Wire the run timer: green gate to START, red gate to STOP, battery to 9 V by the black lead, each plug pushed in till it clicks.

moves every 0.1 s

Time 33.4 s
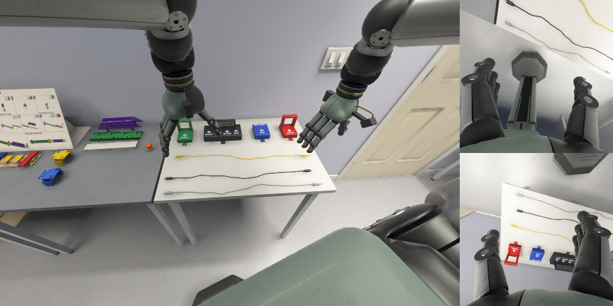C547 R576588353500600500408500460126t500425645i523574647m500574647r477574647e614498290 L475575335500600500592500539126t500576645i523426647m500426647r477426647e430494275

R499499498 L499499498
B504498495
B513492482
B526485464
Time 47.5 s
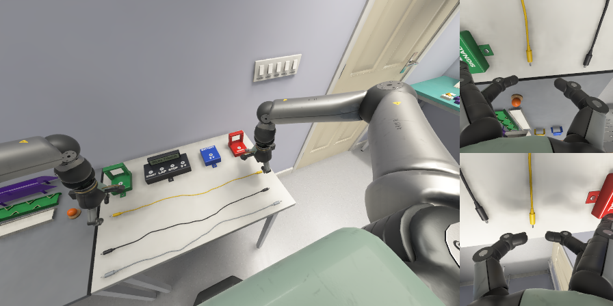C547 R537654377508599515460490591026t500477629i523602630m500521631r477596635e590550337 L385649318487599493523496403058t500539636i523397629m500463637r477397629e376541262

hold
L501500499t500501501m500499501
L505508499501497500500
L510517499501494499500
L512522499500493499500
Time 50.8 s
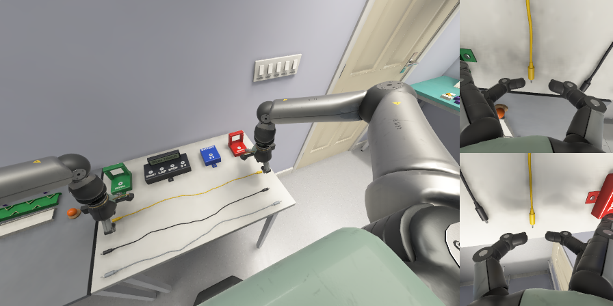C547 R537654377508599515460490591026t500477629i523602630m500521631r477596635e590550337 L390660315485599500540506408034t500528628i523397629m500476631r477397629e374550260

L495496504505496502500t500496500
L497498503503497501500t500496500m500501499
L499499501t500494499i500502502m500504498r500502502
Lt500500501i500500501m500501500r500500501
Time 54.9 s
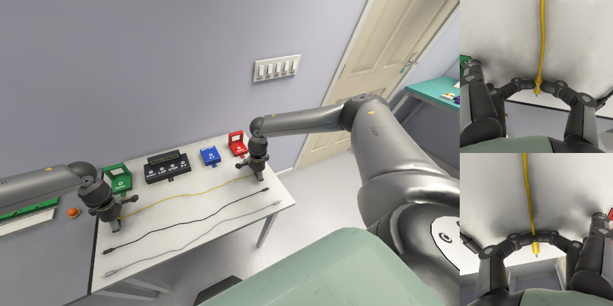C547 R533669376510598515467489594000t500488628i523591638m500504630r477589639e584559340 L390668318483598505542512410004t500514627i523409639m500492630r477416643e374555262

R501486499t500511494m500483488 L500489499500499499500
R499478499500501501500t500509496i500497502m500486491 L500487499502498497500i500504502m500526479
R497474497500502504500t500507497i500496502m500489494 L499488498504496494500t500486492i500504502m500522484r500501500
R492472496499505509500t500504498i500497502m500493496 L498489497506494491500t500489494i500506503m500517489r500502501
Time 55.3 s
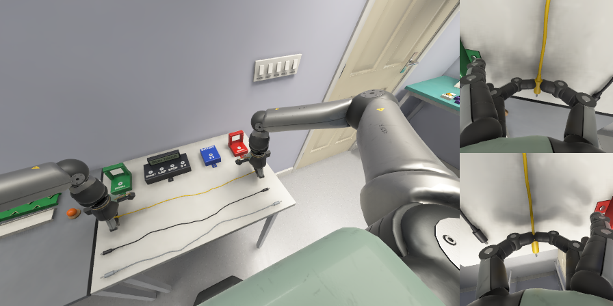C547 R533661375507599514469489594000t500487629i523588640m500504631r477587641e587556339 L390663318487599507545512412004t500514627i523415642m500492630r477416643e372553257

R486473495498507513500t500504498i500501499m500493496r500503498 L498489499508493489500t500492496i500506503m500513492
R480478495497507515500t500505497i500504498m500492495 L498489500509492488500r500502501
R476483493497508516500i500503498 L498489501509492488500r500501500
R473488492498508517500t500506497m500491494 L498489502509492487500
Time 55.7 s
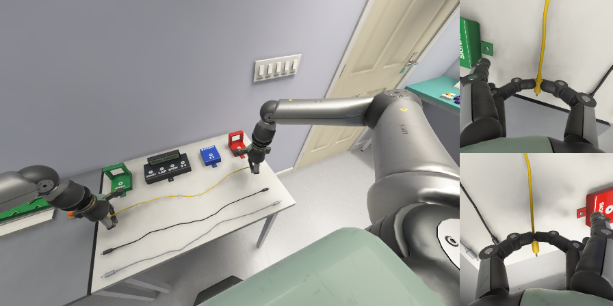C547 R524652373487599511482487598000t500487629i523590639m500504631r477589639e595554335 L390658319502598519557514419005t500515628i523420645m500492630r477419644e365553244

R471491492498508517500i500499501m500490494r500499500e509503495 L498489504509492487500
R471492492498508516500t500507496m500489493 L498490504509492488500t500491495i500501500r500502501
R471493491497508516500m500488492 L498491504509492488500
R471494491497508516500t500508496 L497491505509492488500
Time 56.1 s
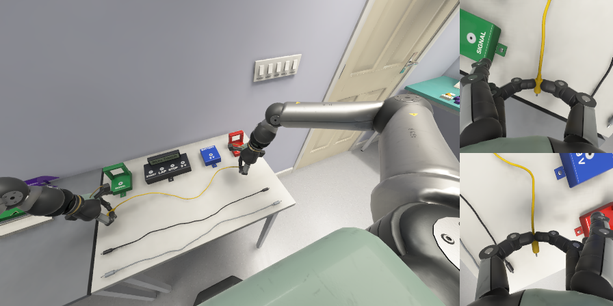C547 R511648370466593511498488599000t500487629i523590639m500504631r477588639e600556333 L389654321517593533569513429005t500515628i523421645m500492630r477420644e361555232

R471492492498508517500t500508495m500487491r500499501 L497492506510492488500i500501500m500513492
R472492492498508517500t500509495m500486491r500498502 L497493507510492488500e497504481
R472493491498507516500m500485490 L498493507509492488500t500490494m500515491r500501500
R471493491498508516500t500510494m500485489r500499501 L497494509509492488500
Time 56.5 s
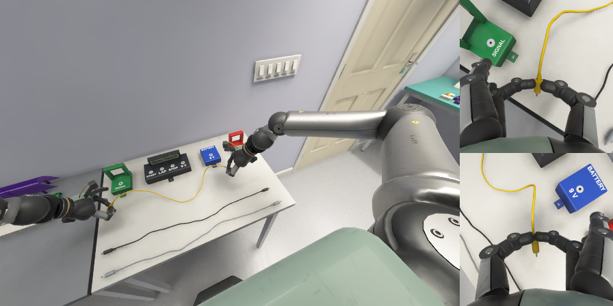C547 R498645367446583513512492599000t500488629i523589640m500504632r477587641e603561330 L388650325528583548579508439005t500515628i523422645m500492630r477421645e360558223

R471494491498508517500m500484489 L498496509509493488500
R471493491499508517500t500511494i500501499m500483488r500501499 L497496509510492488500r500501500
R470493491500509515500t500511493m500482487r500502499e498512500 L497496509510492488500t500491495m500513492
R468493490503511513500t500512493e491513504 L498496509510490492500t500489493m500516489
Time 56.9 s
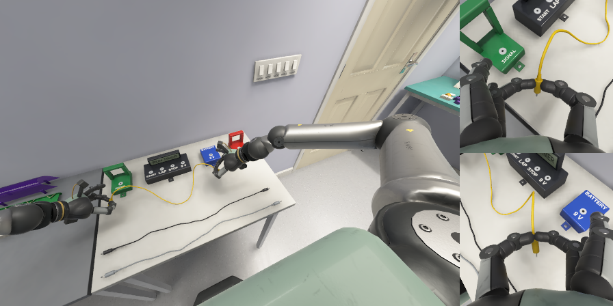C547 R484642364430569520526498597000t500488629i523589639m500504632r477587640e603566329 L386648330536570562586501449005t500515628i523422645m500492631r477423645e359562217

R466492489506513510500t500512492i500499501m500481485r500501499 L498496511511488496500i500501501
R466492489507514509500 L498497511511487498500
R466492489508514509500t500513491i500498501m500479484 L498497511511487499500t500487492m500519487
R466492490508514509500i500499500r500499501 L499497511511487499500t500486490m500522484e502509502
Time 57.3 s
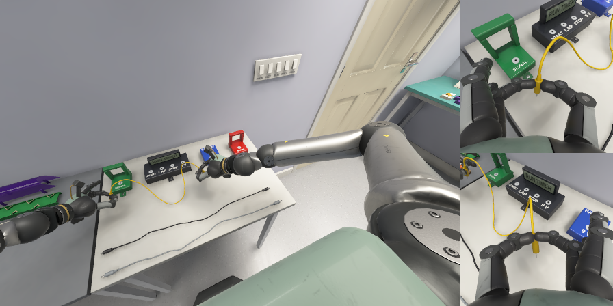C547 R469638360427555540545494589000t500488629i523589640m500504632r477588640e596574332 L385646336526557578594503467005t500515628i523423646m500492630r477423645e360566214

R465491490508514509500t500514491m500478483 L499498511511487500500t500484489m500524482
R465492490508514509500i500498501m500477482r500498501e457534506 L499498512511487499500t500482487i500499499m500526478
R465493490508515508500t500515490m500477481r500498501e449536504 L499499512511486499500m500527477
R464493491508515508500e438536501 L498498512511486499500t500483488m500525480
